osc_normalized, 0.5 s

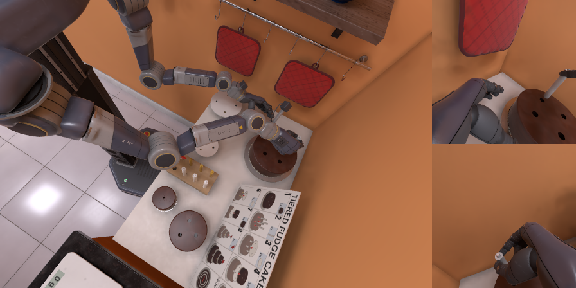R 755 56 195, 57 57 -59, 71 -70 1, 4, tips 16 33 124, 16 59 125, 7 45 63, -10 43 56, -22 42 51. L 619 154 111, 54 -63 -56, -76 -65 1, 96, tips 15 12 123, 21 -106 124, 4 -106 125, -13 -107 122, -28 -104 102. Base. Camera 461 -346 851, -1 40 -92, 96 25 10

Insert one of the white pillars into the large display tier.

[-0.006, 0.001, -0.056, 0.042, 0.056, 0.000, 1.00, 0.000, 0.000, 0.000, 0.000, 0.000, 0.000, 0.000, 0.000, 0.000, 0.000, 0.000, 0.000, 0.000, 0.000, 0.000, 0.000, 0.000, 0.000, 0.000, 0.000, 0.000, -1.00, 0.000, 0.000, 0.000, 0.000, 0.000, 0.000, 0.000, 0.000, 0.000, 0.000, 0.000, 0.000, 0.000, 0.000, 0.000, 0.000, 0.000, 0.000]
